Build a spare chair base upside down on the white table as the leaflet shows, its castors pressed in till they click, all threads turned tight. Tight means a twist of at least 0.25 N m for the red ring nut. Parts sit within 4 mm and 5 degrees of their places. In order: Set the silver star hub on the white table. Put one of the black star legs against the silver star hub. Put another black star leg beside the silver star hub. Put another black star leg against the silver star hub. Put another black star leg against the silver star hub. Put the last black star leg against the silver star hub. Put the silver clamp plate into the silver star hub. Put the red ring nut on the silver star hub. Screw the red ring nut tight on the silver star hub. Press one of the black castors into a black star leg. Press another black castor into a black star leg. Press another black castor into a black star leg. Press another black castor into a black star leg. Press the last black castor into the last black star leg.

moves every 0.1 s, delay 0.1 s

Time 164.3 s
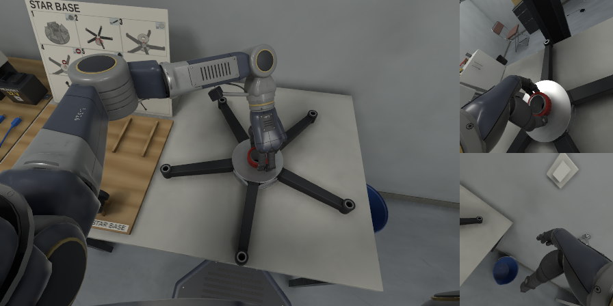C558 R624567326500600500515500599096t515488623i521606624m504606625r487607622l472604602e631567243 L521632330500600500471500596051t516486624i524420625m506420625r490457556l478458551e447571328 E509558

L499503499500511500500
L499503499500513500500e515497501
L499503499500514500500
L499503499499514500500
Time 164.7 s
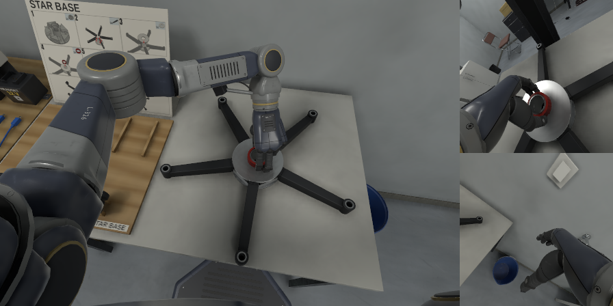C558 R624566326500600500515500599096t515488623i521606624m504606625r487607622l472604602e631567243 L521631330500600500486500599051t515486624i524420625m505420625r490457556l478458551e451570329 E509558

L499503499499513500500
L499503499500513500500
L499503499500514500500
L499503499500514500500
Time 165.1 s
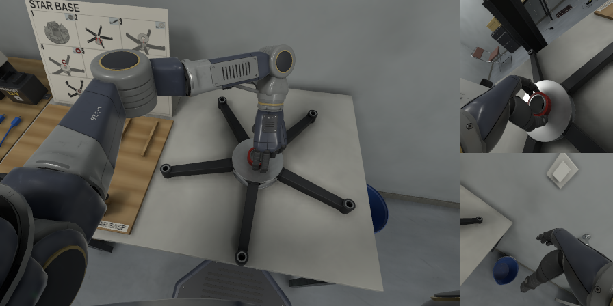C558 R624566326500600500515500599096t515488623i521606624m504606625r487607622l472604602e631567244 L521631330500600500508500600051t517486624i524420625m505420625r490457556l478458551e458569328 E509558

L498503499500514500500t500457486m501521494e514496499
L498503499500510501500
hold
hold
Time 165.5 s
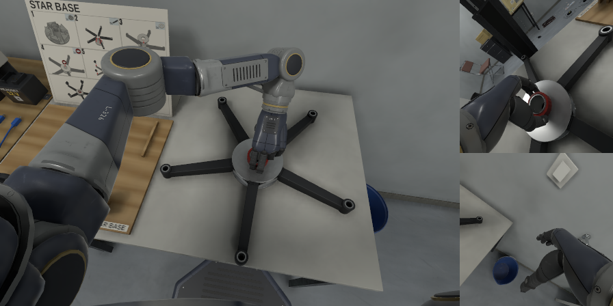C558 R624567326500600500515500599096t515488623i521606624m504606625r487607622l472604602e631567244 L521632330500600500521500598051t517486624i524420625m505420625r490457556l478458551e462568328 E509558

L498503499500506500500
L498503499500510500500
L498503499500511500500t498457486
L498503499499511500500
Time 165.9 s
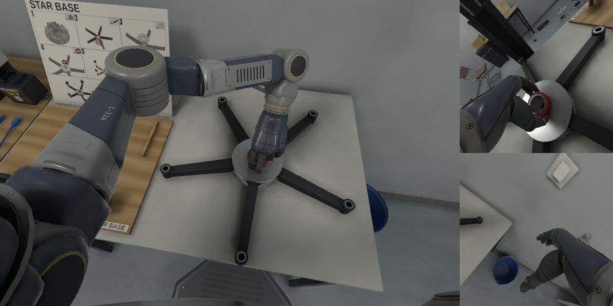C558 R624566326500600500515500599096t515488623i521606624m504606625r487607622l472604602e631567243 L521632330500600500529500596051t517486624i524420625m505420625r490457556l478458551e463568328 E509558

hold
L498503499500503500500
hold
hold
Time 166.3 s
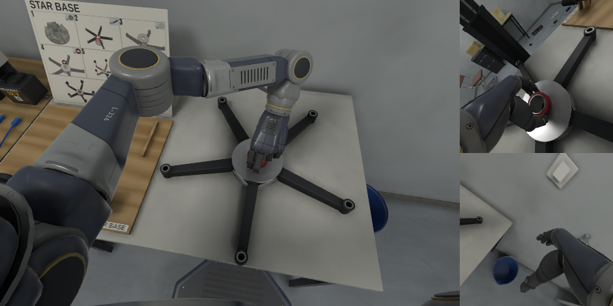C558 R624566326500600500515500599096t515488623i521606624m504606625r487607622l472604602e631567244 L521632330500600500535500593051t517486624i524420625m505420625r490457556l478458551e465568328 E509558

L499501499500497501500t497477496i499512499m501511498
L499499499500493501500t501500500i500501500m500501500
L498499499500494500500t501502500i500499500m500499500
L499498499500497500500t502502500i500497500m500498500
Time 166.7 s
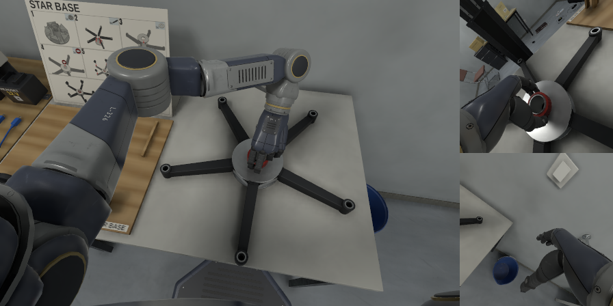C558 R624566326500600500515500599096t515488623i521606624m504606625r487607622l472604602e631567243 L521631330500600500528500596055t516488624i524419625m506419625r490457556l478458551e463568328 E509558

L499490499500498500500t502503500i500496500m500497500
L498480499t500509500i499492500m500493500r500501502l500501501e496488501
L492472498t499507500m500492500r500503503l500500503e492483503
L484467496t498504500i500498500m500496500r500502506l500501504e483482503
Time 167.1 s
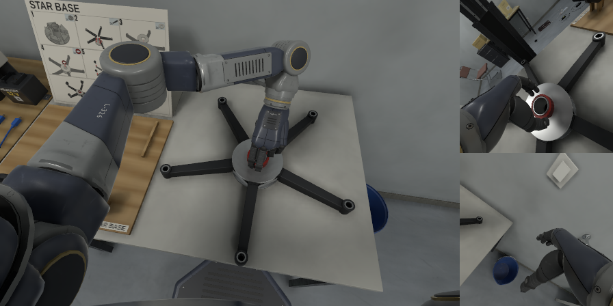C558 R624567325500600500515500599096t515488623i521606624m504606625r487607622l472604602e631567243 L520626330500600500527500596066t517494625i524413625m506414625r490458557l478459551e462566328 E509558

Re500499501 L470468496t498499500m501500500r500501504l501502506e469476503
L456473497500499499500r500500503e459468501
L444481498499498500500r500500502l500501502e447471495
L437487498499497500500t500499500m500501500r500500502l500500502e443479490
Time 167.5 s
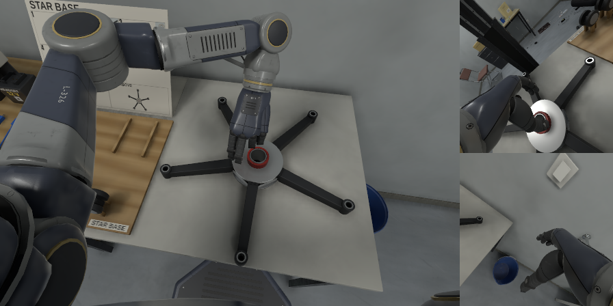C558 R624567325500600500515500599096t515488623i521606624m504606625r487607622l472604602e631567243 L505613329500600501526499597068t515495624i524412625m507412625r490459562l479461557e448555329 E509558

L435493497r500500502e442488485
L435497495499498500500r500500502e447482480
L436499490499497501500r500500502e450481475
L438500484500497501500r500500502e450487470
